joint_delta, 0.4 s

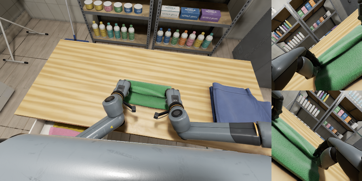R joints 30 59 -94 114 -34 -69 118, 433 -144 828, 34 -2 -94, 94 -2 34, 0, tips 17 43 121, 25 59 125, 6 57 124, -13 51 121. L joints -10 26 -46 105 -40 -42 65, 463 85 827, 33 -2 -94, -94 12 -33, 0, tips 18 -43 121, 25 -59 125, 6 -58 125, -13 -52 121. Torso joints 747. Base. Head 5 62. Camera 114 6 1483, 47 4 -88, 9 -100 0

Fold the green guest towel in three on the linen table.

R504507501508513509491500t503521489i498481492m500492496r500500500 L505503498510524486485500t502480490i498519492m500510496r500500500 B500500500 E499500
